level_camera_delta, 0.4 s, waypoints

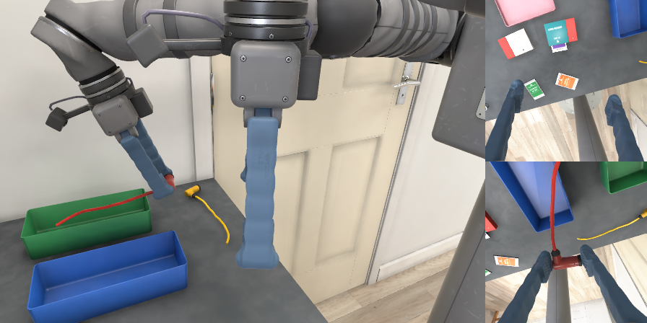R -134 283 485, 35 93 9, -23 0 97, 44. L 17 190 276, 0 100 0, 2 0 100, 124. Camera 1272, 1 45 89, 100 -2 0

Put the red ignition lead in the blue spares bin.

R500505472500477496492 L500500500
